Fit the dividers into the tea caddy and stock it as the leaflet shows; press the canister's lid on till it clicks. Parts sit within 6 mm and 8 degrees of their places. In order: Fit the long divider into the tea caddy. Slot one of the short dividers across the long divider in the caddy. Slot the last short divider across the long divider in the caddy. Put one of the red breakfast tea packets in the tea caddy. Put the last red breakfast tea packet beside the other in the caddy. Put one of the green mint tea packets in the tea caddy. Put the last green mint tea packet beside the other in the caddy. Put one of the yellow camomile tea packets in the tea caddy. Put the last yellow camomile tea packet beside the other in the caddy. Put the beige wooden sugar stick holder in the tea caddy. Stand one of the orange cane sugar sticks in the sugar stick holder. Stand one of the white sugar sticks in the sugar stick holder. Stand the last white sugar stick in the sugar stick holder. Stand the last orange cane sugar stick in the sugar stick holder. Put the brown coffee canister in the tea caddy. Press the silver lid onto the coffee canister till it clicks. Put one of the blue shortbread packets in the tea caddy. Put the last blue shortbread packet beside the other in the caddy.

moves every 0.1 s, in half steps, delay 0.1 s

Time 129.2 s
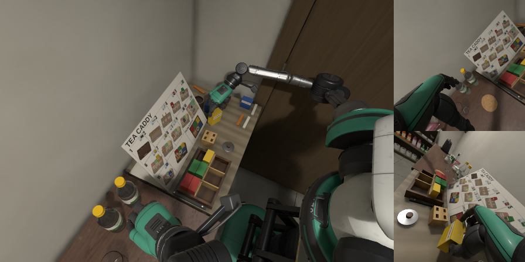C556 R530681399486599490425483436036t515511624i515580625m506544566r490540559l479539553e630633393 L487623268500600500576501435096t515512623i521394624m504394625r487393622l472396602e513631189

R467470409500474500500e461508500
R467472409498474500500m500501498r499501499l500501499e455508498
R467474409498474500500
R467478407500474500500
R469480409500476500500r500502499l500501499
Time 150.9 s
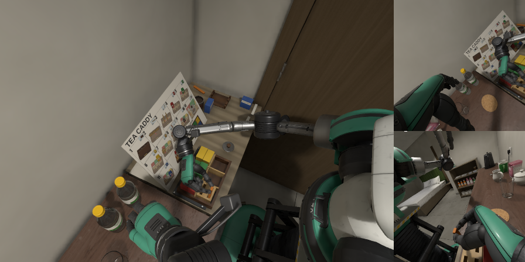C556 R519675309577551461456499410002t514535625i516559626m507544567r490542560l479540554e573651361 L487623268500600500576501435096t515512623i521394624m504394625r487393622l472396602e513631189

R498506502504502499500
R495508503506504499500
R496508501506504499500
R500506500
R500506500
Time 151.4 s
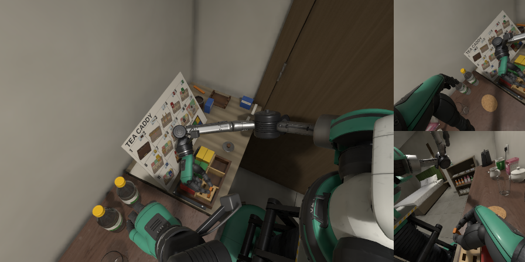C556 R518677309577551461454503411002t514535625i516559626m507544567r490542560l479540554e573650361 L487623268500600500576501435096t515512623i521394624m504394625r487393622l472396602e513631189

R500508500
R500508500
R502510500
R502512500
R500512500
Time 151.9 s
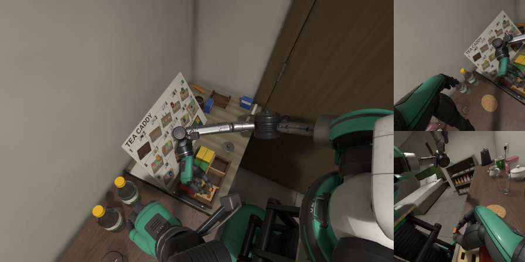C556 R518679309577552462454503411002t514535625i516559626m507544567r490542560l479540554e573651361 L487623268500600500576501435096t515512623i521394624m504394625r487393622l472396602e513631189

R500510500
R500510500
R500510500
R500510500
R502512500
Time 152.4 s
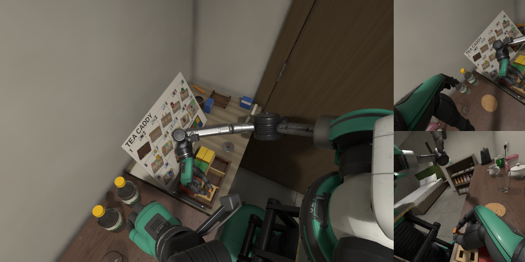C556 R518682309577552462454503411002t514535625i516559626m507544567r490542560l479540554e573652360 L487623268500600500576501435096t515512623i521394624m504394625r487393622l472396602e513631189

R502512498
R500510498
hold
hold
hold
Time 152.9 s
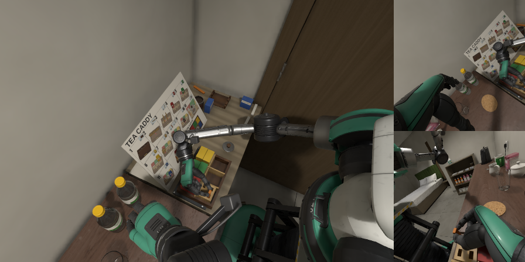C556 R518685309577552462454503411002t514535625i516559626m507544567r490542560l479540554e573652359 L487623268500600500576501435096t515512623i521394624m504394625r487393622l472396602e513631189

Rt501504499i501496499
Rt500501500i500499500
Rt500499500i500501500
Rt500499500i500501500
Rt500498500i500502500
Rt500497500i499503500
Rt500496500i499504500m500500502r500499502l500500501
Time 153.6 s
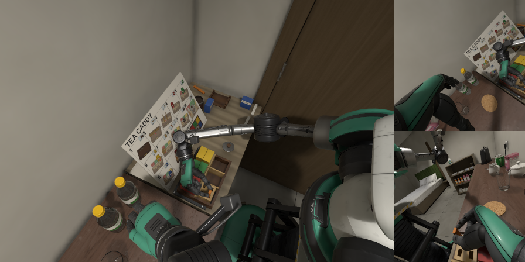C556 R518685309577552462454503411005t514533625i516561626m507544567r490542560l479540554e573652359 L487623268500600500576501435096t515512623i521394624m504394625r487393622l472396602e513631189

Rt501497499i499502499r500498503l500500502
Ri500501499m499501503r500498503l500500503
Rt501500500m499500502r500499503
R500494500t501498500i500503500m500500502
R502480502502502502500m500500502r500500502l500500502
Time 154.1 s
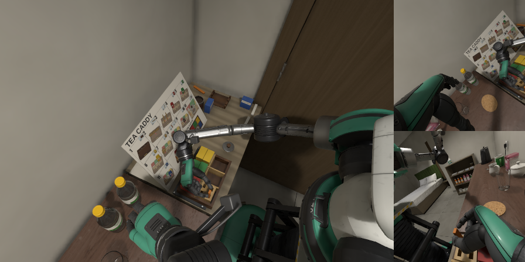C556 R518685309577552462454503411010t514529624i515564625m506545570r491540563l479540557e573652359 L487623268500600500576501435096t515512623i521394624m504394625r487393622l472396602e513631189

R501470504503506507500m500500502e514492528
R503474507507514514500m500500502r500500502
R504482511512520519500l500499501
R506486518515522524500m500499501
R509488524517524524500m500499501
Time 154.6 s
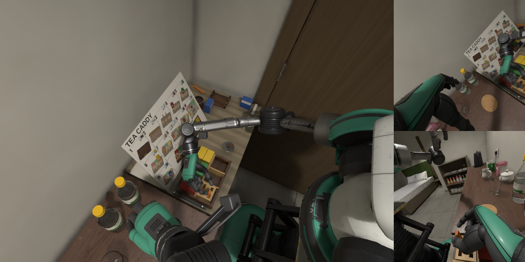C556 R518680310567561458445503416013t515528624i515567625m506544573r491540566l478540559e579652367 L487623268500600500576501435096t515512623i521394624m504394625r487393622l472396602e513631189

R510492537517524524500
R514498548520524523500
R518502559520524523500
R522504568522524521500
R525506575522524519500
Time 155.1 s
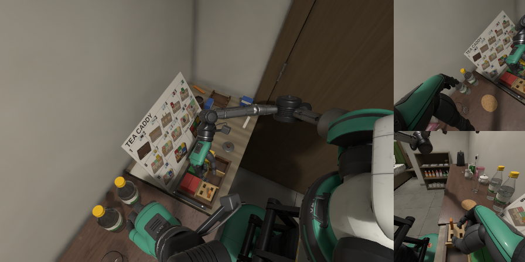C556 R521680323539582459426502433013t515528624i515567625m507543574r491540566l478539559e597650380 L487623268500600501576501435096t515512623i521394624m504394625r487393622l472396602e513631189

R526510579522524519500
R526512586525522518500
R530512588525522516500e581454530
R532514589525524516500
R532514587526524514500
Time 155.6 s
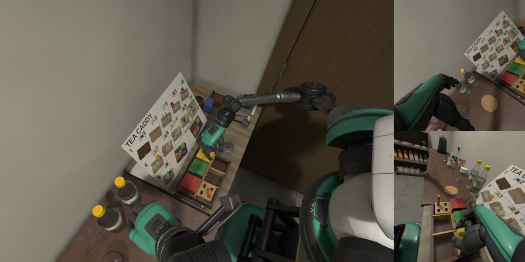C556 R528683347516595473413501451013t515528624i515567625m507543574r491540566l478539559e619641390 L487623268500600500576501435096t515512623i521394624m504394625r487393622l472396602e513631189

R535516585528524512500
R537518584528524512500
R540518580528524510500
R540518578529524508500
R543520577529524508500
